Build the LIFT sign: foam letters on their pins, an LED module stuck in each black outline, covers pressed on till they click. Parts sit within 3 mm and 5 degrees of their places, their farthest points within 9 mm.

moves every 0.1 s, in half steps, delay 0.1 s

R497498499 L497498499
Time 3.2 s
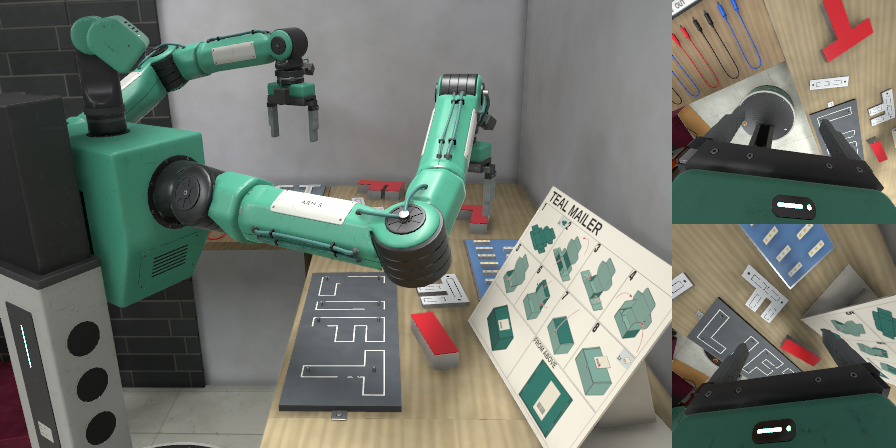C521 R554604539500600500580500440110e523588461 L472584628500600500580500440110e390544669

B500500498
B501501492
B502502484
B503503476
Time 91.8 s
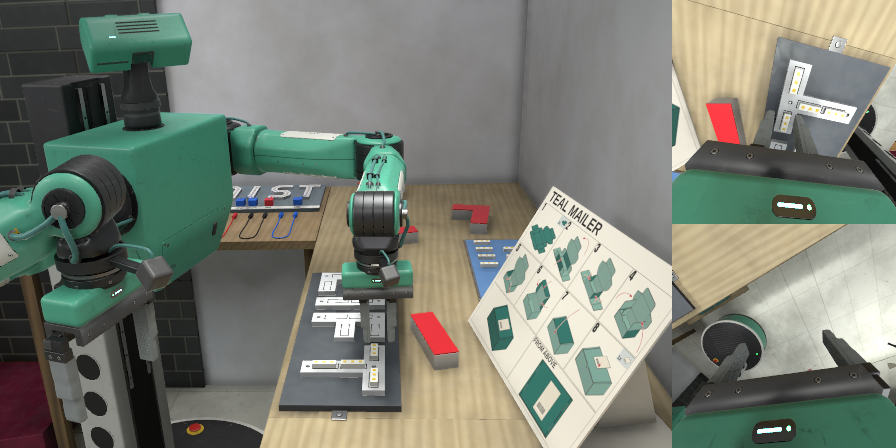C521 R436604401500600500464501407110e352588409 L515639485501600499400501500028e520586579

L562500595500452500500e528502585
L565500592500450500500e523502583
L568500588500450500500e516502581
L572500587500450500500e513500572
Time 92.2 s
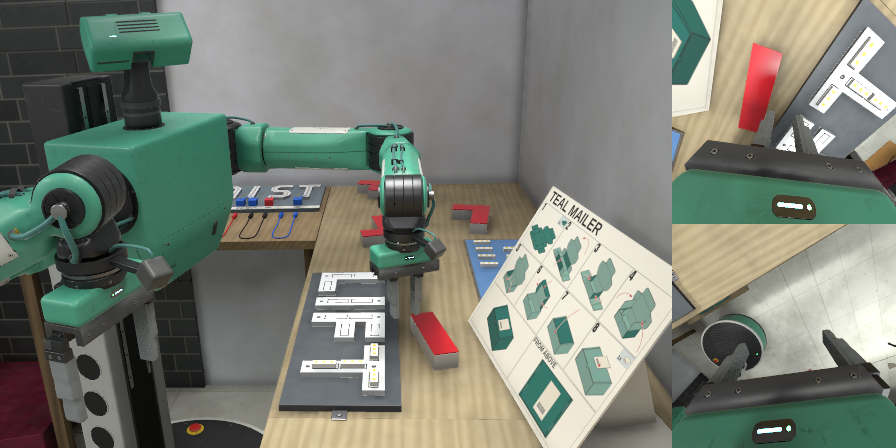C521 R436604401500600501464501407110e352588409 L528639505500600499406500466028e527586599

L575500584501450502500e509502567
L576498583501452502500e506502564
L578498581500452500500e503504563
L579498578500450500500e499502551
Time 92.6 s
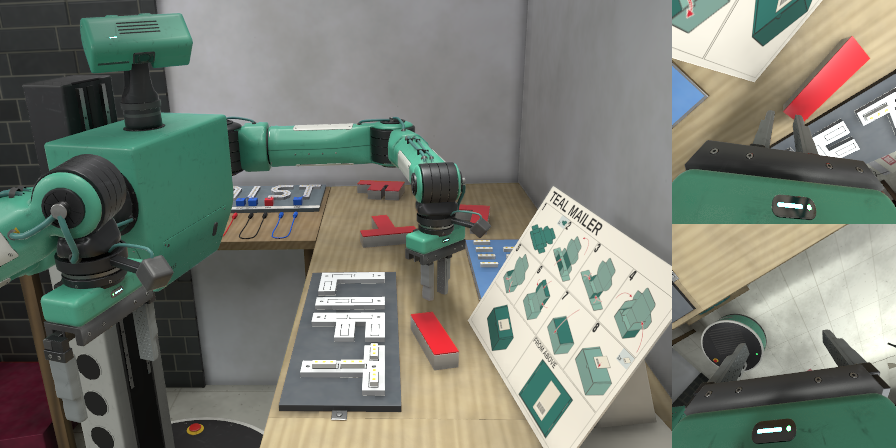C521 R436604401500600500464500407110e352588409 L544639523500600500425499434028e529586615

L583498577500450500500e500502547
L584500574502452499500e498502537
L585500571502452499500e498502530
L586500569499452498500e498502524
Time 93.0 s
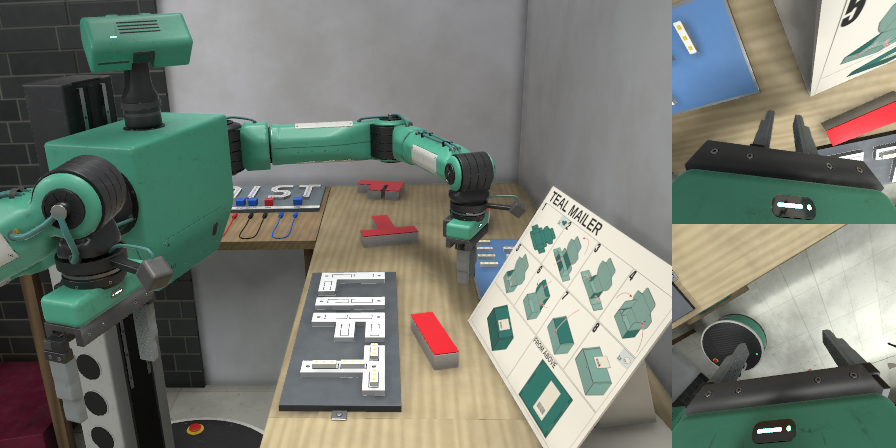C521 R436604401500600500464500407110e352589409 L562639539500600500453500412028e529586626

L588504568499452498500e500502517
L588508566500456500500e500502506
L587512560500472500500
L583516553
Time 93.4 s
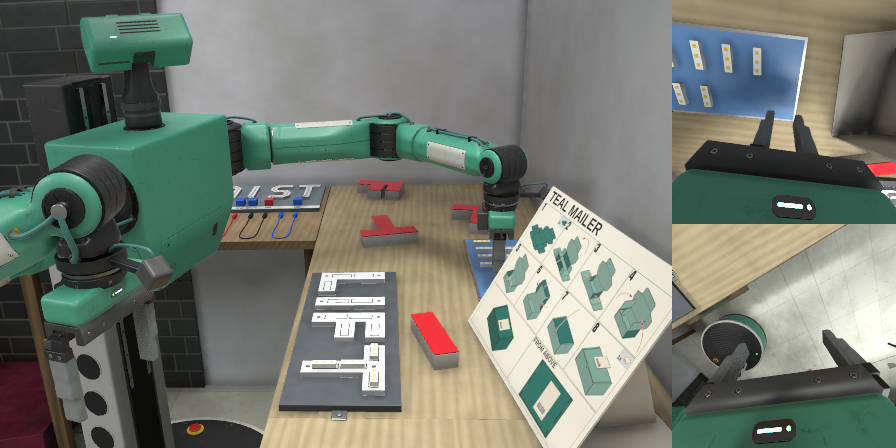C521 R436604401500600500464500407110e352588409 L581641553499600500487500401028e529586631

L567522538
L547526526
L526526512
L508520506
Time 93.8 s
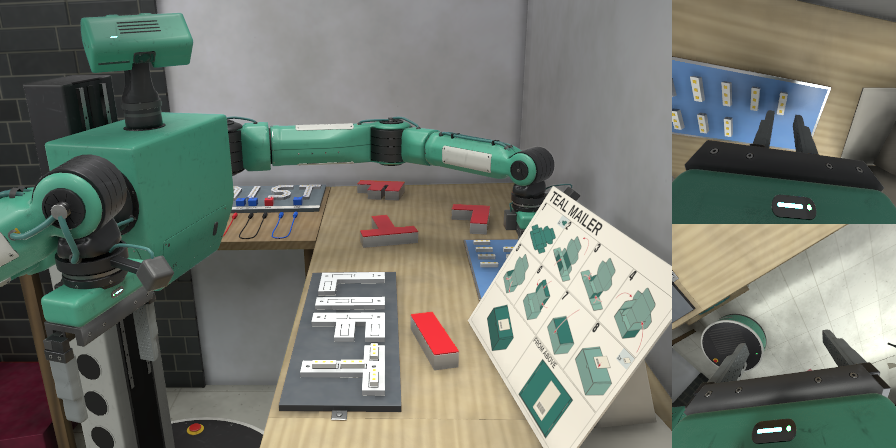C521 R436604401500600500464500407110e352589409 L596645562499600500491500400028e529589627

L498510501
L496504501
hold
hold
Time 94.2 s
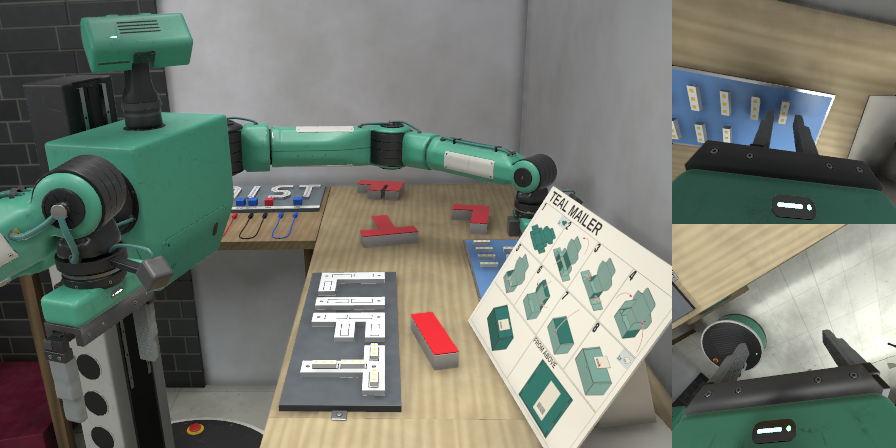C521 R436604401500600500464500407110e352589409 L597649562500600500491500400028e529591627

hold
hold
hold
L498498501
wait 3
L501512504
L502526506
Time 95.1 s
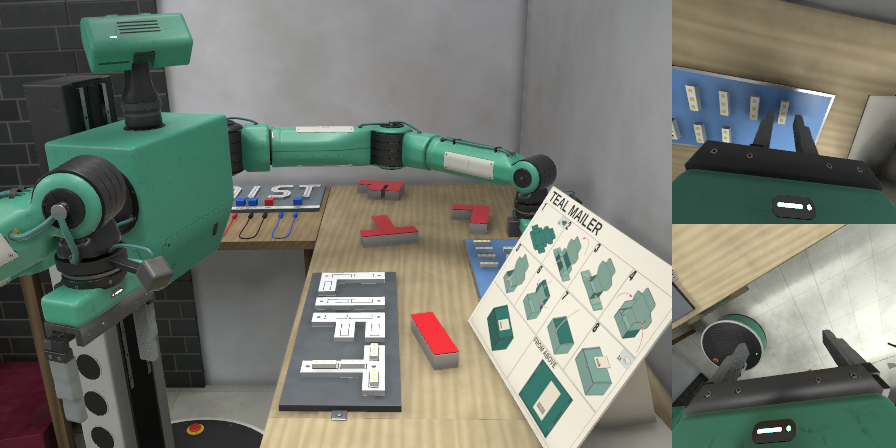C521 R436604401500600500464500407110e352589409 L597649562500600500491500400028e529591627

L499528504
L499520503
L499508503
hold
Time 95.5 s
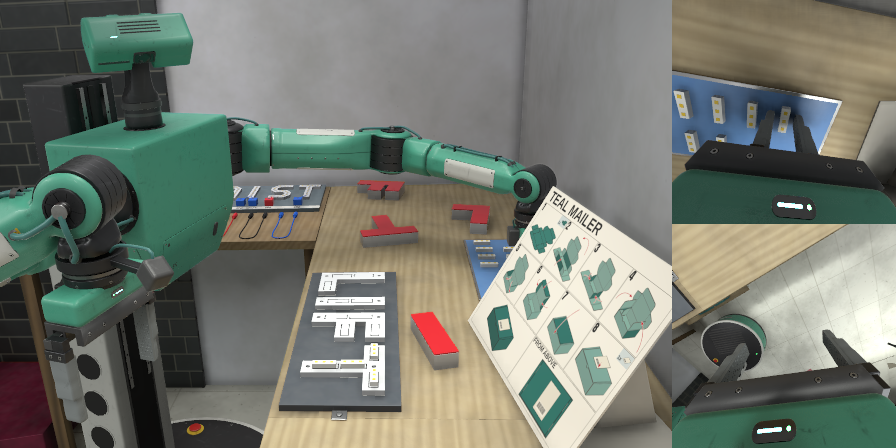C521 R436604401500600500464500407110e352589409 L597654563500600500491500400028e529593626

L499498503500500500479
hold
hold
hold
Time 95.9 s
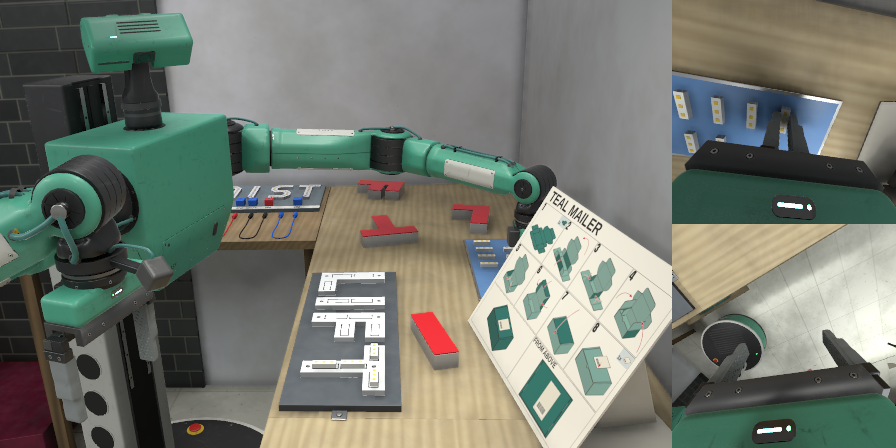C521 R436604401500600500464500407110e352589409 L597654563500600500491500400011e529594626

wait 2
L499482503
L496464501e501478497
L491446499
L479438495
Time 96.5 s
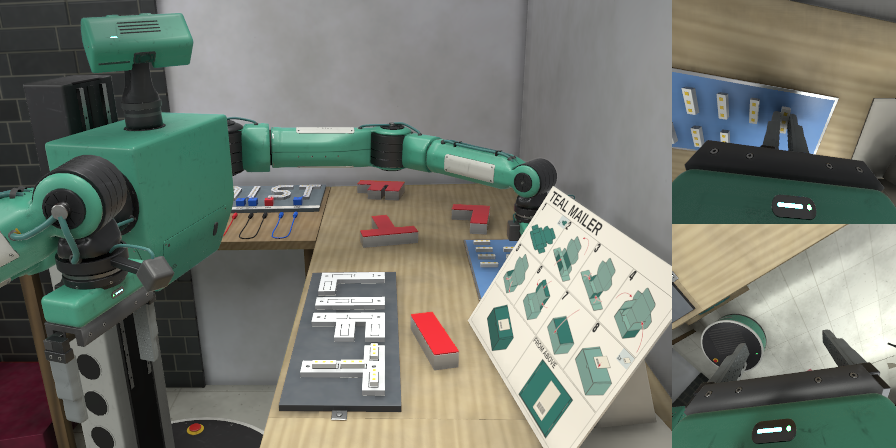C521 R436604401500600500464500407110e352589409 L597650563500600500491500400011e529591627

L451448481
L422464471
L406478463
L401486461500498500500e500494517
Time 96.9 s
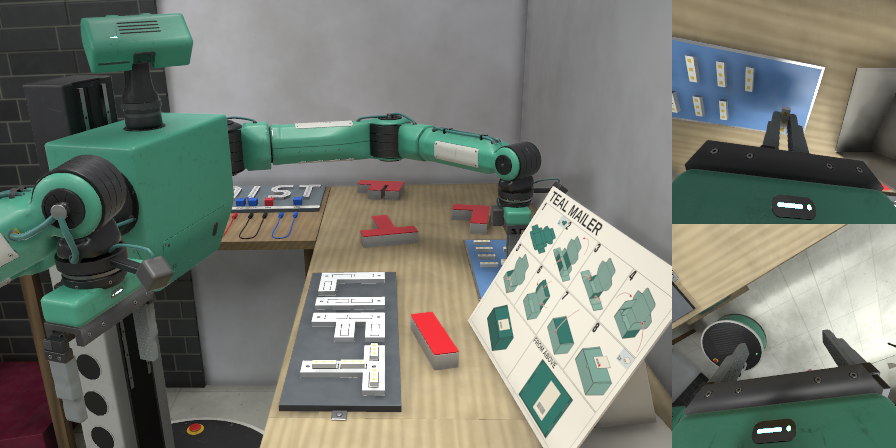C521 R436604401500600500464500407110e352589409 L585640557500600500491500400011e529587631

L400494459e497496510
L398498458e500500500
L399500460e501502496
L399498460e501500491
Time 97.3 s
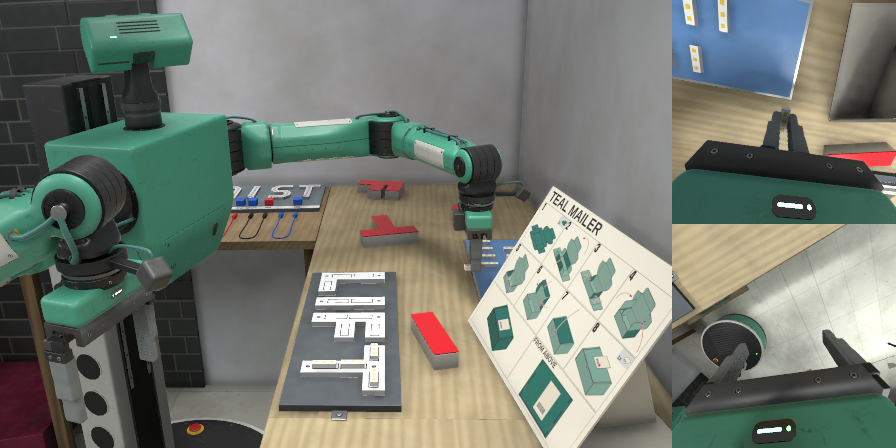C521 R436604401500600500464500407110e352589409 L564639548501600500492500400011e529586634

L399498460e502498482
L398500458
L400498457
L400498459
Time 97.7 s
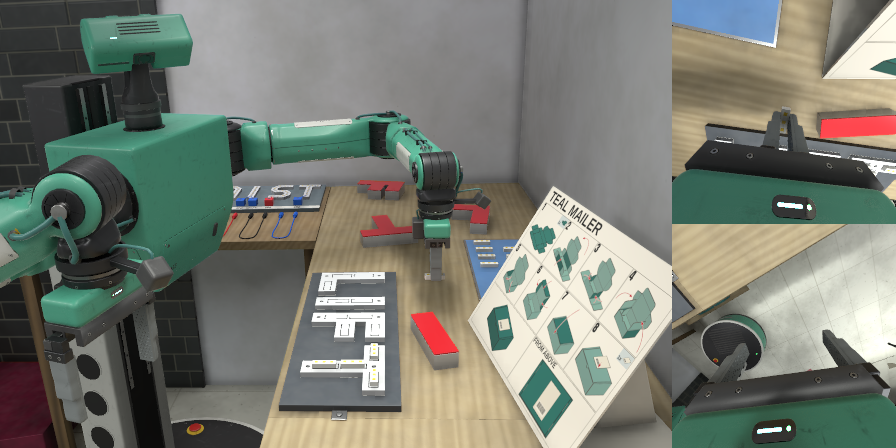C521 R436604401500600500464500407110e352589409 L542639539501600500492500400011e529585632

L400500459
L400502459498498501500
L406508462
L414514467e500506453
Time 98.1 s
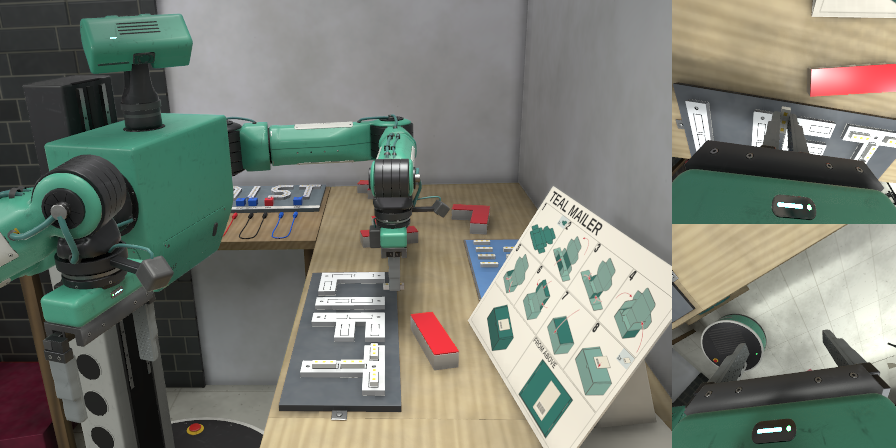C521 R436604401500600500464500407110e352589409 L521639530501600500493500400011e529586623

L429518472e499506456
L448520480
L471522489
L489518498
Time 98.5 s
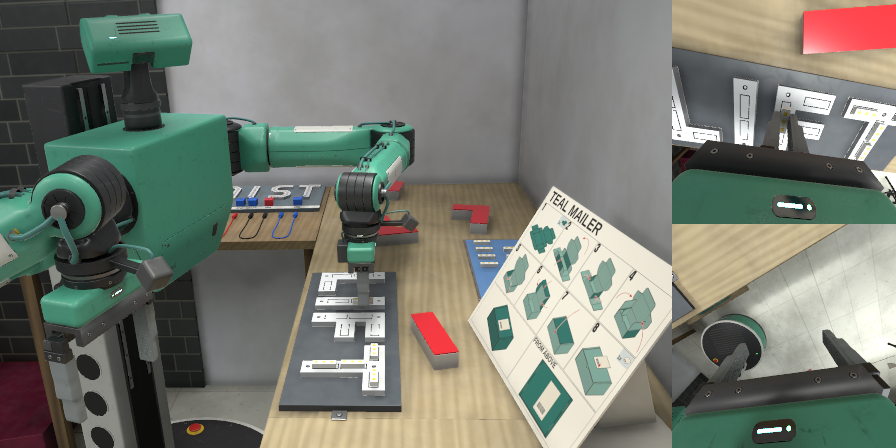C521 R436604401500600500464500407110e352588409 L508644524500600500493500400011e529588615

L494510502
hold
L499500503
hold
hold
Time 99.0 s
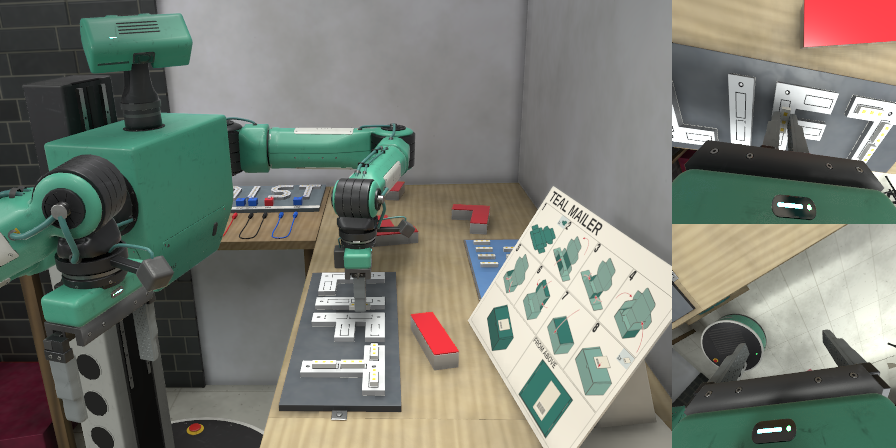C521 R436604401500600500464500407110e352588409 L507646524500600500493500400011e529590614

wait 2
L501510502
L501522502
L501524502
L499516503
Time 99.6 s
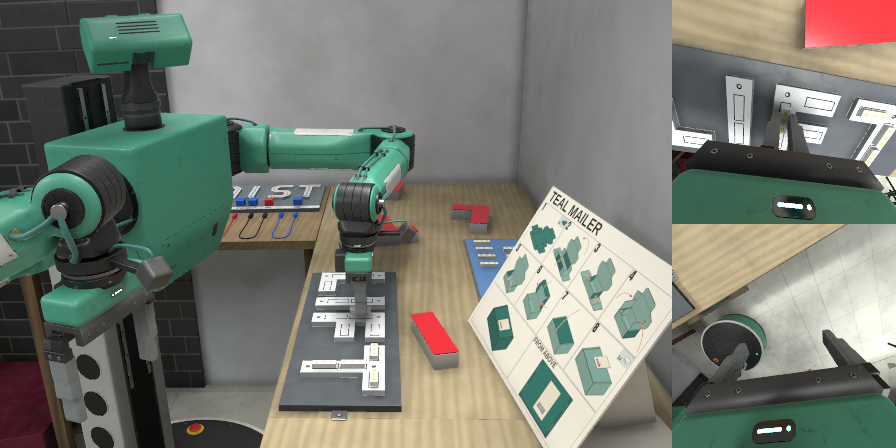C521 R436604401500600500464500407110e352588409 L507648524500600500493500400011e529591614

L499508503
hold
hold
hold
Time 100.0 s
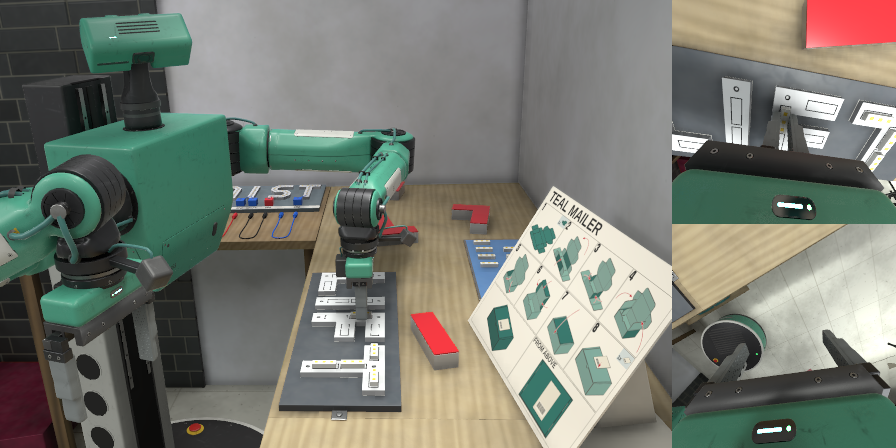C521 R436604401500600500464500407110e352588409 L507650524500600500493500400011e529592614

L499500503500500500512
L499498503
hold
hold
hold
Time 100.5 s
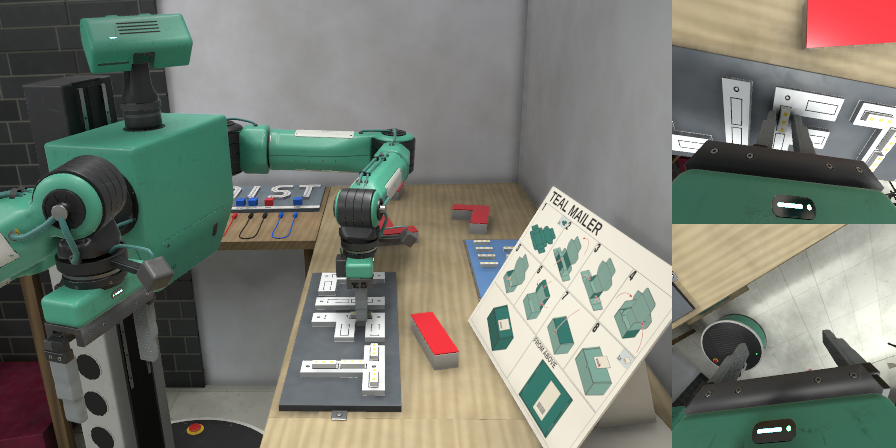C521 R436604401500600500464500407110e352588409 L507650524500600500493500400023e529592614

hold
L499480503
L502462506500500500505
L520454520
L544454540
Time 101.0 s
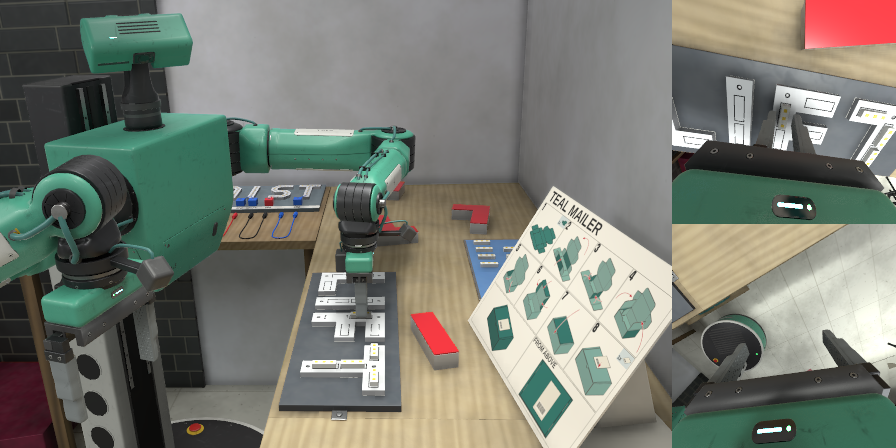C521 R436604401500600500464500407110e352588409 L507647524500600500493500400024e529590614

L566464559e502478565
L581478571e497486575
L587490577500502500500e493494577
L587498577e491500575
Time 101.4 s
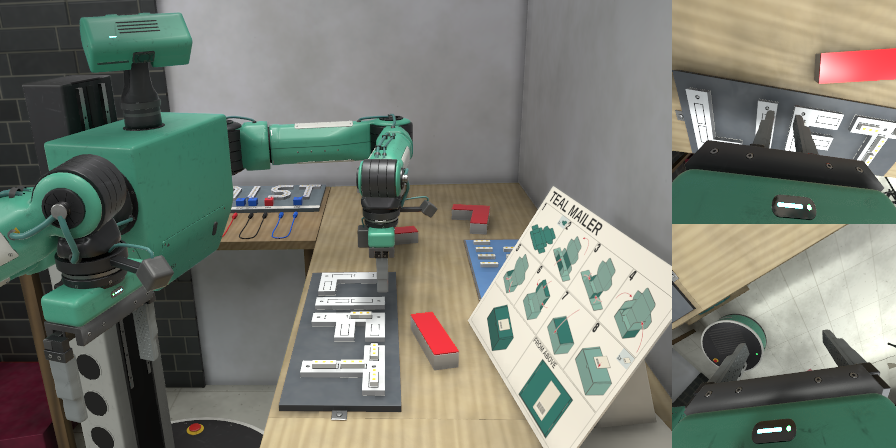C521 R436604401500600500464500407110e352588409 L520639535500600500493500400028e529586627

L586500575e488502568
L586500575e488502562
L588498575e486500556
L586498575e487502552
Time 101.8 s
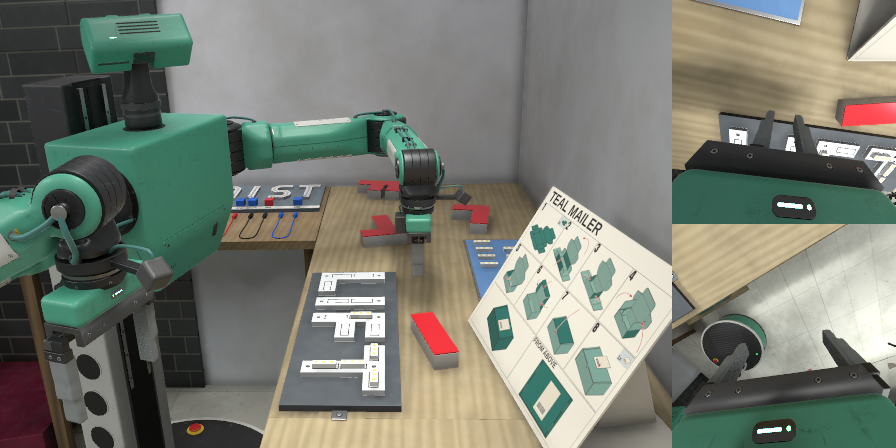C521 R436604401500600501464501407110e352589409 L539639551500600500492500400028e527586643

L586502575e487500541
L587500577
L587500577499502498500
L586504575
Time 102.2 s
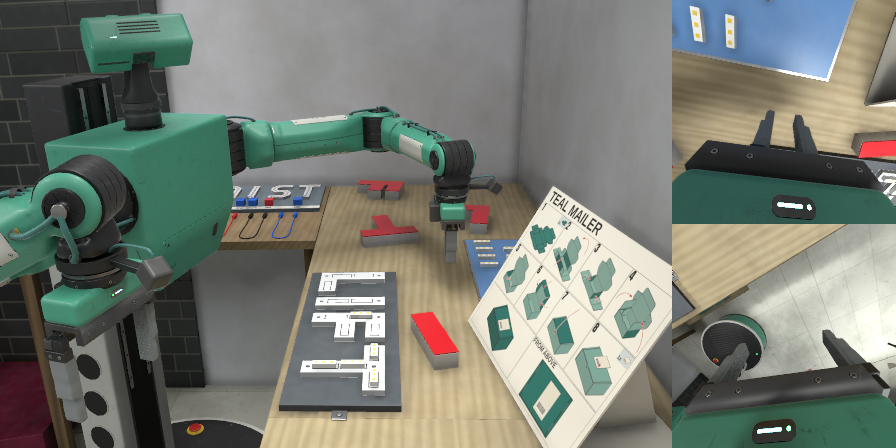C521 R436604401500600500464500407110e352589409 L558639567500600500492500400028e524586653

L583510572
L577516568502500499500
L562526554e500508500
L543532538e502508495
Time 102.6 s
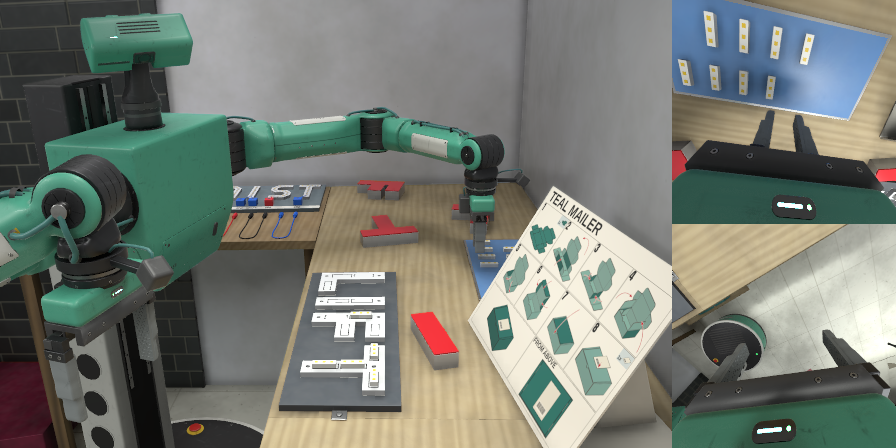C521 R436604401500600500464500407110e352589409 L576642582500600500491500400028e522588658

L522530520e502510495
L505522507e502510495
L498510501
L498502501
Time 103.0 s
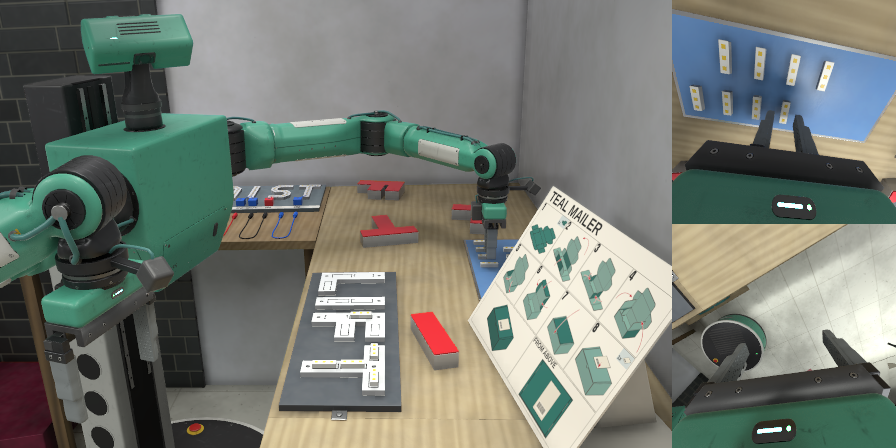C521 R436604401500600500464500407110e352589409 L582648587500600500491500400028e522590658

hold
hold
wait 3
L498514501
L498526501
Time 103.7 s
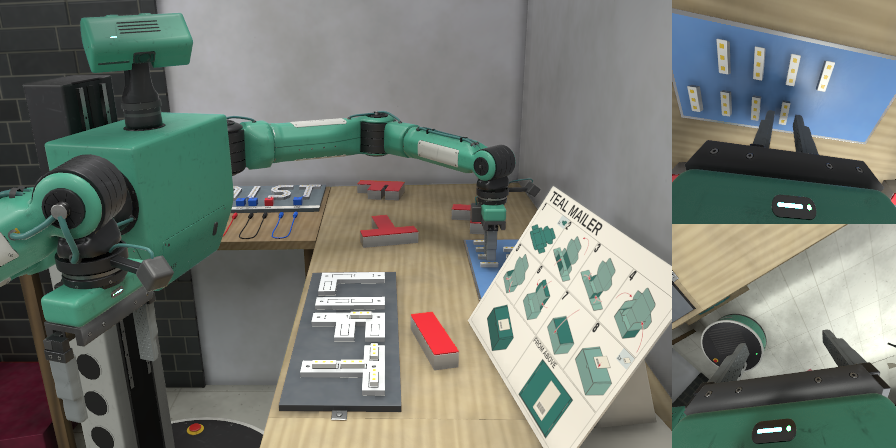C521 R436604401500600500464500407110e352589409 L582649587500600500491500400028e522590658

L498528501
L498520501
hold
L499502503
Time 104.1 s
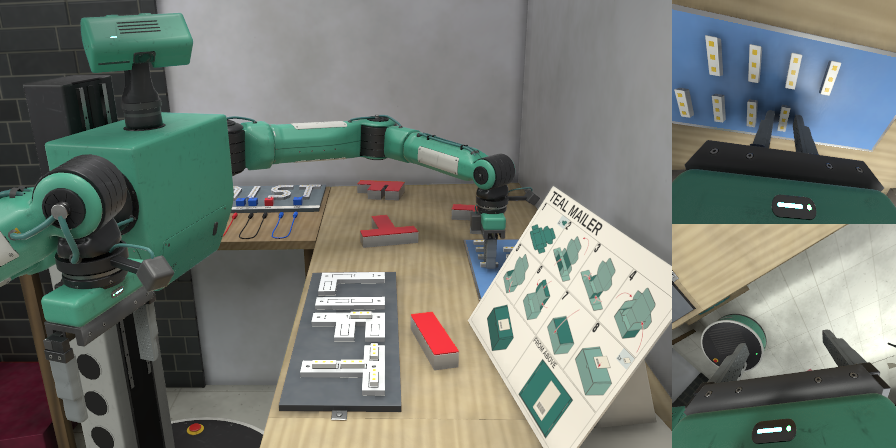C521 R436604401500600500464500407110e352589409 L582654587500600500491500400028e522592657

L499498503500500500479
hold
hold
hold
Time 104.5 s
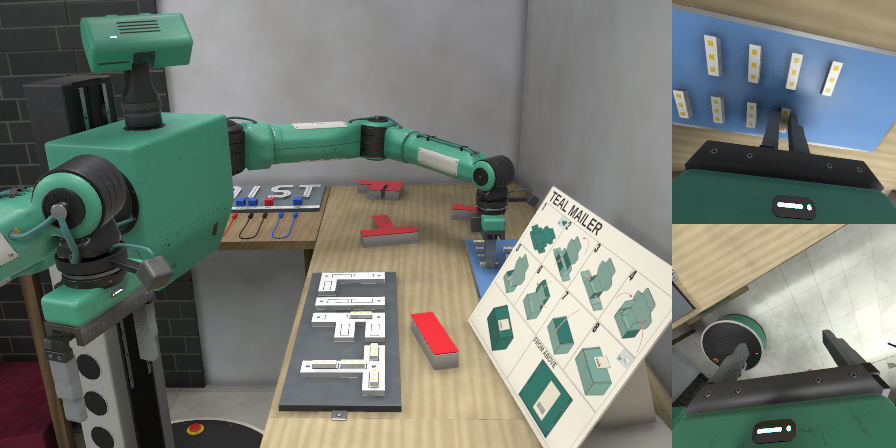C521 R436604401500600500464500407110e352589409 L582654587500600500491500400012e522592657

hold
hold
L498480501
L498462501
L490444495
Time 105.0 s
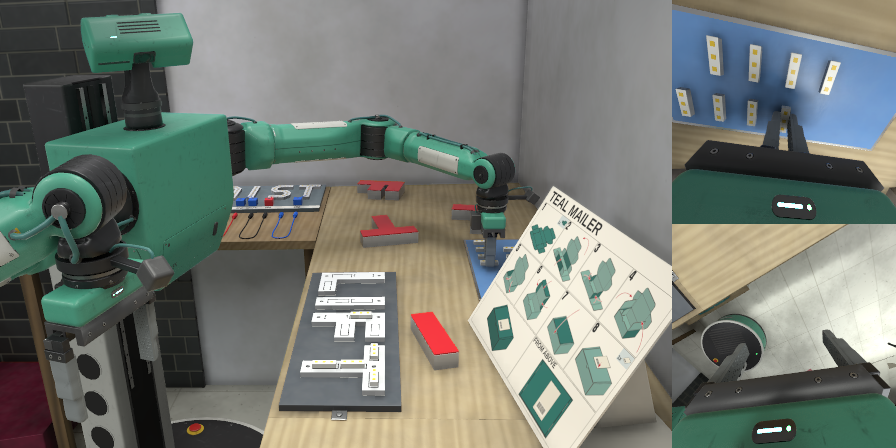C521 R436604401500600500464500407110e352589409 L582651587500600500491500400011e522591658

L476438485e502472499
L447448466e501474502
L422464449
L408480439
